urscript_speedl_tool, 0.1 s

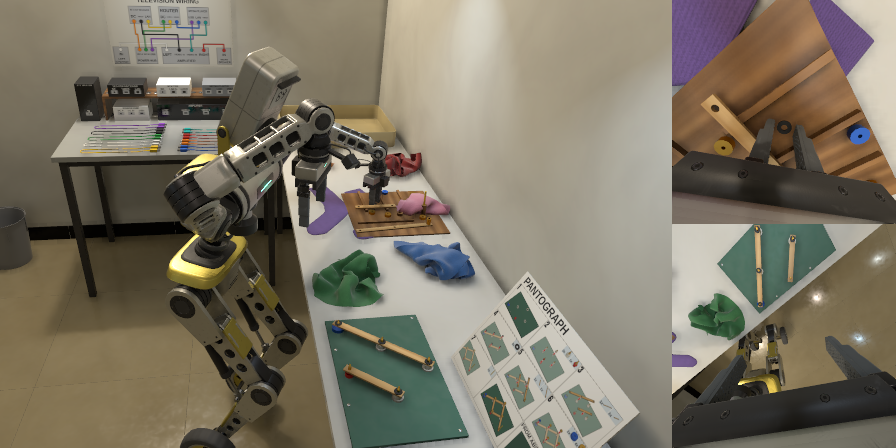R -24 577 1043, 0 100 0, -27 0 -96, 110. L 195 981 1849, 0 100 0, 63 0 78, 27. Base. Camera 999, 2 51 86, 100 -5 0

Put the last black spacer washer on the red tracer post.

speedl(in_tool([0.000, 0.000, 0.000, 0.00, 0.00, 0.00]), a=5) # right
rq_move(0) # right
speedl(in_tool([0.000, 0.000, 0.000, 0.04, 0.02, 0.00]), a=5) # left
rq_move(211) # left
set_base([0.000, 0.000, 0.00])
